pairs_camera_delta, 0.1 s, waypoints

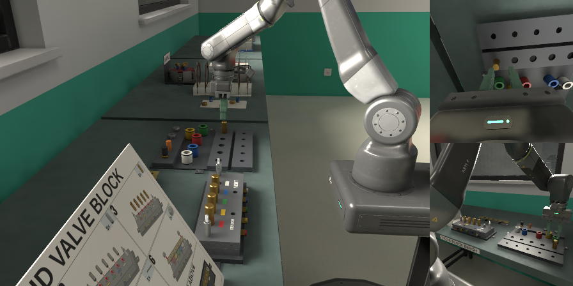R 31 -98 1255, 1 92 39, -10 39 -92, 31. Base. Camera 1316, -1 -92 -40

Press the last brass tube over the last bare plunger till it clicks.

position x=+1 y=+2 z=+16 rotation rx=+0.0 ry=+0.0 rz=+0.2 | base forward=+1 left=+0 turn_left=+0.0
